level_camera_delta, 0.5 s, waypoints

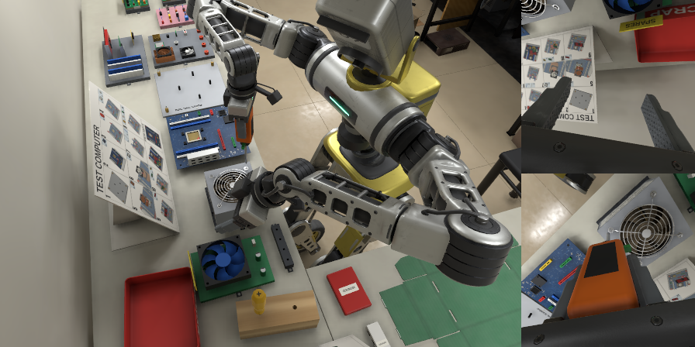R -47 735 711, 0 100 0, -19 0 -98, 42. L -73 708 438, -63 76 15, -24 0 -97, 80. Base. Camera 996, 0 80 60, 100 1 0

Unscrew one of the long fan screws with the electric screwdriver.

R499520494500500500490 L500500500 B500500500
